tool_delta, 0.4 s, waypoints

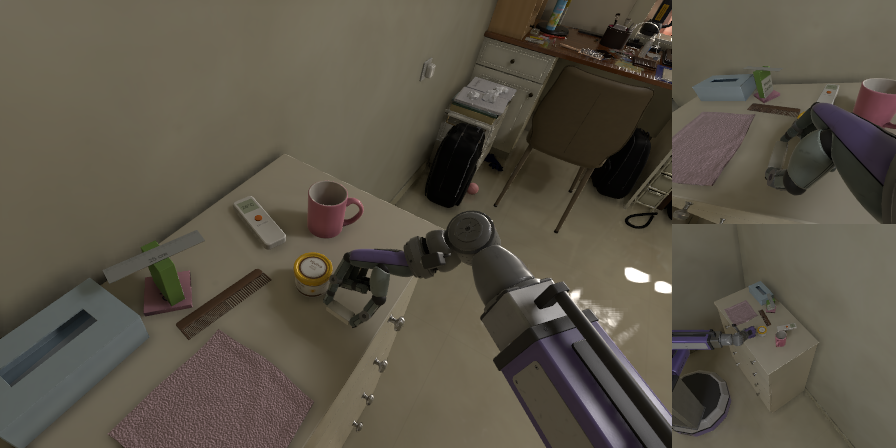R 55 534 352, -46 73 -51, -75 0 66, 21, tips 15 15 122, 15 70 123, 7 33 73, -8 29 65, -17 31 58. Camera 602, 6 70 71, 100 -9 0

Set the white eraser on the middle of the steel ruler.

R560581502491500507485t500506499i501491499m500500501r499500499l500500502
